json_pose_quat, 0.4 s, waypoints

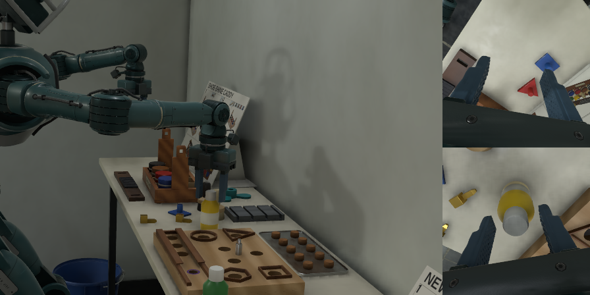R 512 -344 91, 1 1 -100, 75 -67 0, 53. L 431 337 175, -1 0 -100, 88 47 -1, 61. Base. Camera 28 -1975 574, 29 93 -21, 96 -29 5
{"right": {"position": [0.512, -0.344, 0.091], "rotation": [0.002, -0.913, -0.409, -0.005], "gripper": 0.053}, "left": {"position": [0.431, 0.337, 0.175], "rotation": [0.002, -0.515, -0.857, 0.002], "gripper": 0.061}, "base": [0.000, 0.000, 0.000]}

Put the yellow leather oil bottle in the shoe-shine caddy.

{"right": {"gripper": 0.000}}
